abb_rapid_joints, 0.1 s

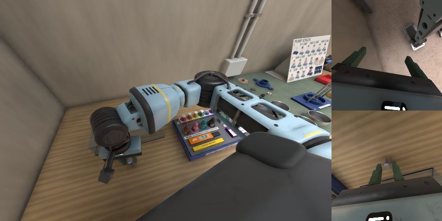R joints 114 14 -90 110 84 -90 114, 398 4 851, -1 0 -100, 31 95 0, 28. L joints -16 8 -5 66 -55 0 -156, 1 290 350, 33 -2 -94, -63 -75 -21, 110. Torso joints 366. Base. Camera 200 -39 1269, 62 -33 -71, -48 -88 0
T_ROB_R: MoveAbsJ [113.7,14.2,-90.4,109.8,84.0,-90.2,113.5], vmax, fine, tool0;
T_ROB_R: g_MoveTo 28.3;
T_ROB_L: MoveAbsJ [-15.7,8.2,-5.2,65.7,-55.5,-0.1,-156.3], vmax, fine, tool0;
T_ROB_L: g_MoveTo 110.0;
Set_torso [366.4];
Set_base [0.0,0.0,0.0];

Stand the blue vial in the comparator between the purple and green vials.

T_ROB_R: MoveAbsJ [113.1,14.2,-90.9,109.6,83.1,-89.7,113.5], vmax, fine, tool0;
Set_base [0.0,-0.1,0.0];
